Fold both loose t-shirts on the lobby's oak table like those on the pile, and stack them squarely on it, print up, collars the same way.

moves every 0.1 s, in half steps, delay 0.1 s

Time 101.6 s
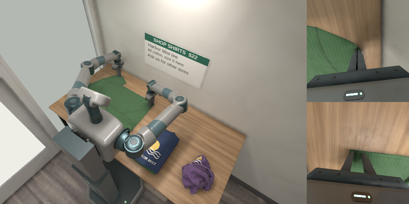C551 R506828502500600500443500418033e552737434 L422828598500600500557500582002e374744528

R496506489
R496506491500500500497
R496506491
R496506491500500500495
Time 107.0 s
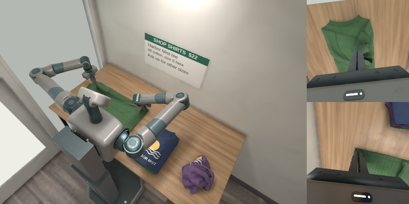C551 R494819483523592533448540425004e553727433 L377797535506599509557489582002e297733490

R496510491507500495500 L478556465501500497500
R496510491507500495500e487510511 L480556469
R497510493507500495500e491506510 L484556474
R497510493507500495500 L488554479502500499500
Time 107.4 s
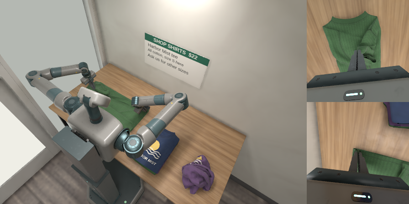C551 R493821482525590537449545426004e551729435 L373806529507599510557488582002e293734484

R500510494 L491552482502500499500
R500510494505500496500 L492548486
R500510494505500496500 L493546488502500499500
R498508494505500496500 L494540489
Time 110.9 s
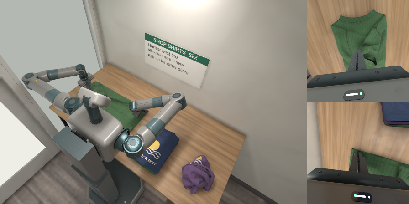C551 R491824479529587541451550429004e549733437 L369805523505600507557491582002e290734479

L530430540
L531430544
L532432546501500502500e541484551
L530436544e541482547
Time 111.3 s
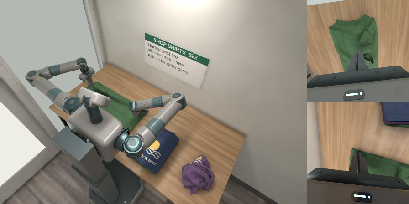C551 R491824479529587541451550429004e549733437 L373794530505600507557491582002e294734486

L524448536e536482538
L518462525e528488528
L511476513e517494517
Le507498508
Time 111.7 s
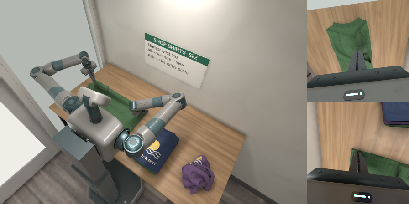C551 R491824479529587541451550429004e549732437 L377786536505600507557492582002e300731492

hold
hold
hold
hold
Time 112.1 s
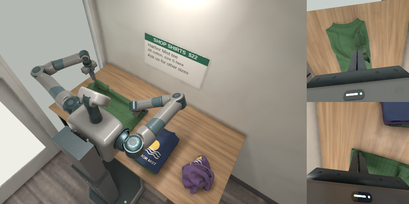C551 R491824479529587541451550429004e549732437 L378784537505600507557491582002e300731493

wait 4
L497502493
L492510486
L485522476
L478532465
L474542459
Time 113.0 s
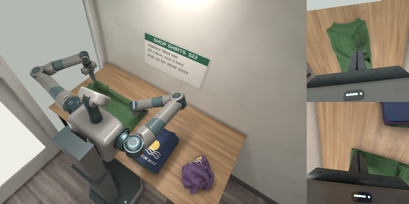C551 R491824479529587541451550429004e549732437 L377786536504600507557492582002e299731492

L472546453
L472550453
L475550456
L476548460
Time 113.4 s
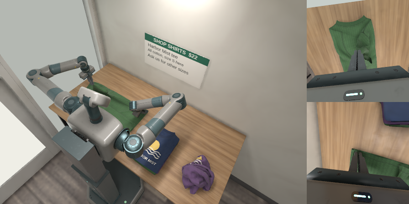C551 R491824479529587541451550429004e549732437 L372793529504600507557491582002e294733486

L478546465
L482544468
L482546470e483510472
L485544471e486510475
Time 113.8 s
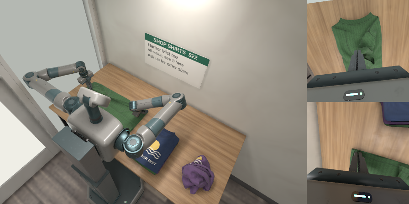C551 R491824479529587541451550429004e549732437 L369801524504600507557491582002e290734480

L486544473e487508477
L486544475e491506482
L490544478
L491544482
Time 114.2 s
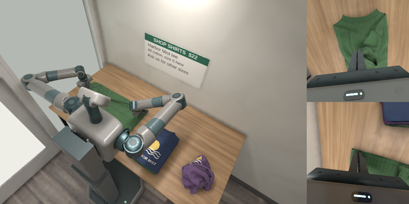C551 R491824479529587541451550429004e549732437 L366809520504600507557491582002e288735476

L492544484
L492544484
L492542486
L495536487
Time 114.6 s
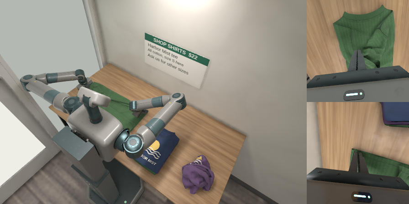C551 R491824479529587541451550429004e549732437 L365815518504600507557492582002e287736475

L496526491
L500516494
hold
hold
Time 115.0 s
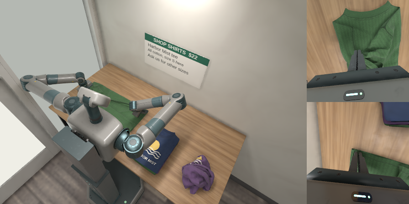C551 R491824479529587541451550429004e549732437 L364822516504600507557492582002e287736474

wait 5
L500498500
hold
hold
hold
R500502496 L500500496
R498504494 L500504496
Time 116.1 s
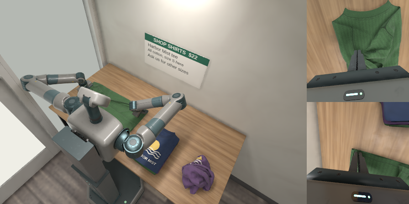C551 R491824479529587541451550429004e549732437 L364822517504600507557492582002e287736475

R496506491 L498508494
R494506489500500500510 L497510493500500500512
R492504486495500504500 L494508489
R490500485490500508518 L492504484500500500526
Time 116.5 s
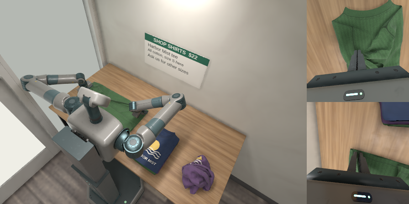C551 R491825478529587541451550429014e548733437 L364824516504600507557492582002e287736475

R488498481485500512500 L488502481
R486500475480500514500 L488500479
R486500473478500515500 L488496479
R484498474478500515500 L488494479
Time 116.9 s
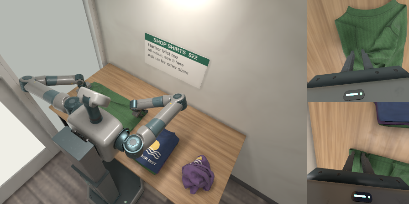C551 R489825475523591533448541425028e550733436 L362824514504600507557492582028e286735472

R484498474480500514500 L488490481
R483498472482500515500e509492490 L492486484
R482498470482500515500e510494492 L498478488e495504491
R482498470482500513500 L507468495498500501505e501508502
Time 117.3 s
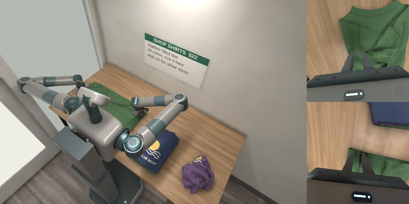C551 R486825472516596523445528421028e552732434 L360823511505600507557492582028e284735469

R483498472482500513500 L517456500496500501500
R485496476483500513504 L527444505495500504504
R484484480483500513500 L536434504493500505500
R484468480483498513504 L540428504493500505500
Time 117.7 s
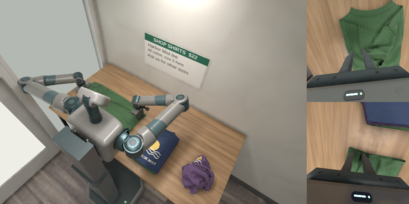C551 R483825468509599513444516419032e553731433 L363816511504600505557494582036e284736470

R484448485483496511500 L540428504493500505500
R484432487483496511504 L536434506493500505504
R485432489486496509500 L529446504495500504500
R488442490490496508500 L522460502495500504500
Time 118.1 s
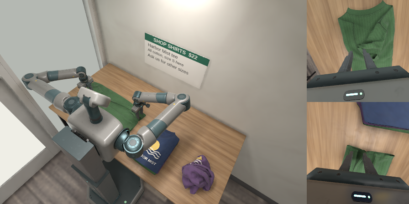C551 R481819466503600505444506417040e554728432 L368806512501600502557498582040e289735478

R493462494 L515474499
R496480495
R499490498498500501500
hold
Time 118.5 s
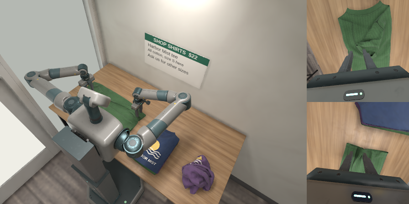C551 R480812465500600501446501416040e555724431 L371801513500600500557500582040e292734483

hold
hold
R498500494500498500500 L507498497500502500500
R496500491500494500503 L516498496500504500503
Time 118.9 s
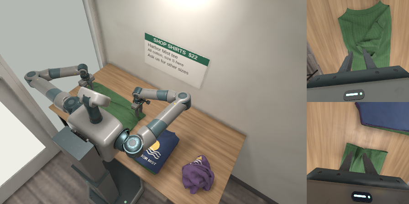C551 R480811465500600500446500416040e555724431 L371801513500600500557500582040e292734483

R492498486500490500500 L529498493500508500500
R491498482502486499500 L543498490500514500500
R486496475502480499500 L560498488500518500500
R482496470502476499500 L574500487500522500500
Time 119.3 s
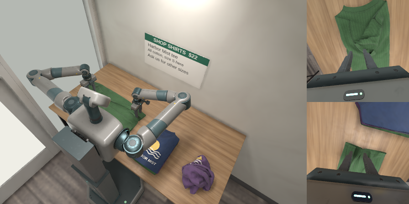C551 R479811464500600500449500414043e555724431 L375801513500600499560501580043e295734486

R480496465502472499500 L588500484500526500500
R477496462502468499503e492490507 L600500482499530503503
R476498458502464499500 L609500478499534503500e602488594
R472498455502462499500 L616500478499536503500e615486596
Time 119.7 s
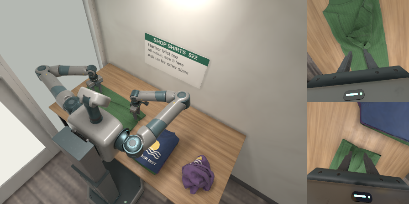C551 R475811458501600502465502406046e554723432 L390802510499600499572501569046e305733498

R472496453502460499500 L621500476498536501500e624482590
R472496453502458499500 L624502472498538501500
R472496453503456501500 L628502471498540501500
R472496455503456501503 L627502469500542500503
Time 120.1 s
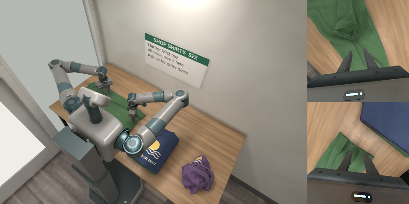C551 R471811451501600503487503401046e551721434 L409802507497600499585503553046e324730513

R474496454503456501500 L627502467500542500500
R475498456502458499500 L624502466500542500500e649496551
R476498460502458499500 L619502464499540503500e648494542
R480498465500460500500 L613502464499538503500e642494532
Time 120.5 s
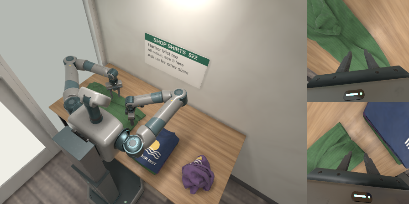C551 R467810445500600505511505401049e549721436 L429803503496600499595504532049e347730524

R484498470501462502500 L601504462501536502500e626496523
R486498475501464502500 L593504463500536500500
R488498479503466501500 L585504459500536500500
R491500482503466501500 L580508457500536500500
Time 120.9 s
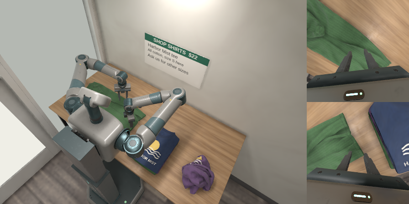C551 R464810441498600505529505404049e547721438 L444804498494600500599506515049e369729528

R492506484503466501500 L579514455501536502500
R494510485501466502500 L581518454501538502500
R494514485501466502500e502506499 L582524452501540502500
R495516487503464501500 L582528452501540502500
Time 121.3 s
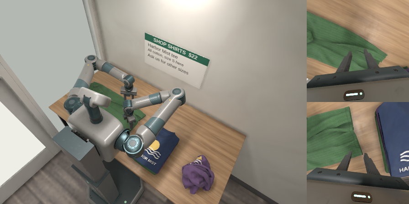C551 R463811438497600505546506412049e546722438 L457806492493600501600507495049e386730529

R495518487503464501500 L582530450501540502500
R495520487503464501500 L580532451501540502500
R496522489501466502500 L576534452501540502500
R496522489501468502500 L573534455501538502500
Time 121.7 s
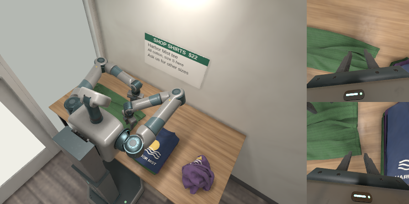C551 R462814436495600506565508424049e546723439 L472811483492600503595508470049e404733526

R495520491501470502500 L565532458501536502500e584516473
R495520491503472501500 L561530462503532501500
R495518491502476499500 L551526466503528501500
R497514493502480499500 L544522470502524499500
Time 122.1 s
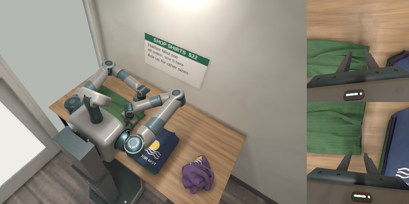C551 R461818435493600505576509436049e546726439 L482817477491599505587510452049e418736522

R498510494500486500500 L532516477500518500500
R499508496500490500500 L522512485500512500500
hold
hold
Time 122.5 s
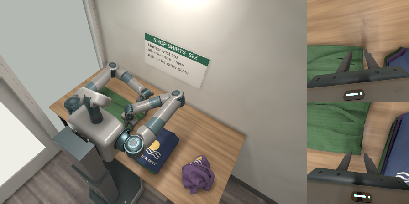C551 R461820434493600505581509443049e546728439 L487820474491599506582511444049e426738519

L501500497
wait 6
R497502499 L497502499
R498506501 L497506499
R499514503 L497514499
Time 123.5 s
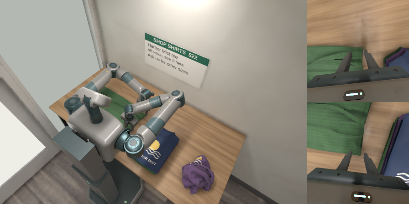C551 R461820435493600505582509443049e546728439 L488820474491599506582511443049e426738518

R497520503 L497518499
R497524503 L500524500
R495528504 L500526500
R498528505 L500528500
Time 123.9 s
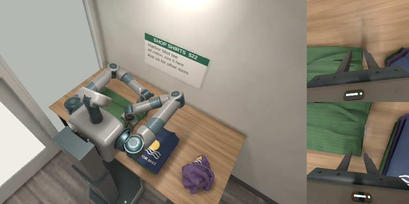C551 R461823435493600505582509443049e545731440 L488823474491599506582511443049e426740518

R498528505e502518499 L498526501e501516497
R498522505 L497520499e499518498
R497516503 L500514500e499514498
Le498506501
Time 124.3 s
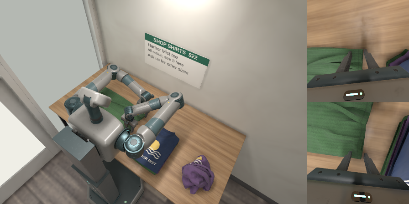C551 R461827436493600505582509443049e545734440 L488827474491599506582511443049e427743518

L500504500
hold
hold
hold
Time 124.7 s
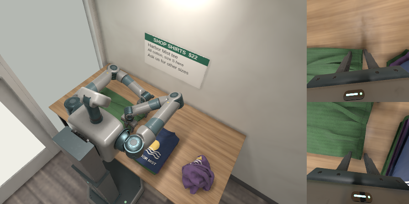C551 R461828436493600505582508443049e545734440 L488828474491599506582511443048e427743518

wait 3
R498504501501500502497 L500506500500500500497
R494504502 L496506501
R491504505501500502494 L493506503500500500493
R489504506 L491506505
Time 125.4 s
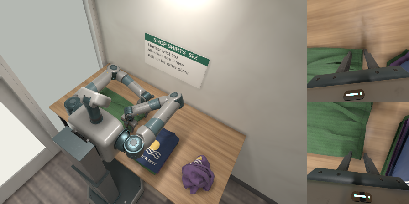C551 R461828437493600505582508443042e545734440 L488828474491599506582510443048e426743518

R489504506501500502492 L489506506502500499488
R489504506 L489506506
R491504504501500502497 L488504507503500501485
R491504504 L491504505500500500493
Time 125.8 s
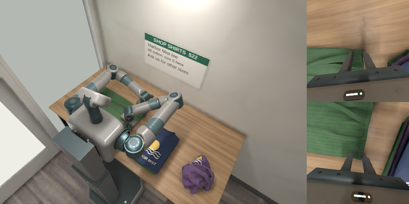C551 R460828437493600505582509443034e544735441 L487828475492599506582510443037e425743519

R493504503500500500494 L493504503500500500492
R493504503 L493504503
R494504502499500498497 L493506503500500500497
R493504503 L491506504
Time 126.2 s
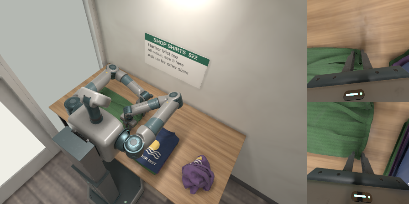C551 R458828438492600505582509443023e543735441 L486828476491599507582511443023e425743519

R493504503500500500495 L491506504500500500495
R493504505 L491506505
R494504502500500500495 L493506503499500498494
R495506504 L491506504
